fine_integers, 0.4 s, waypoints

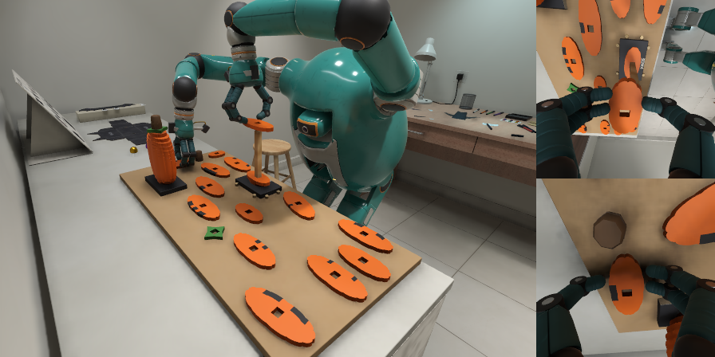R 503 -232 823, 15 -2 -99, 13 99 0, 50, tips 0 -34 132, 12 33 132, -12 33 132. L 417 36 1005, 1 18 -98, -100 -1 -1, 37, tips 0 29 130, 12 -24 131, -12 -27 131. Base. Camera 853 632 1206, -57 -69 -44, -77 63 1
50257,-23212,82279,1881,29871,-153,5032,0,-3438,13193,1152,3290,13240,-1152,3319,13245,41720,3636,100461,-21381,21143,1804,3701,0,2858,13032,1151,-2387,13058,-1152,-2719,13098,0,0,0

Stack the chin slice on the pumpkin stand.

50273,-23176,82139,1874,29860,-137,5068,0,-3436,13191,1152,3319,13248,-1151,3398,13296,40030,1888,100462,-21461,21120,1782,2255,0,1971,12702,1152,-1859,12886,-1152,-2002,12872,-20,-10,-1
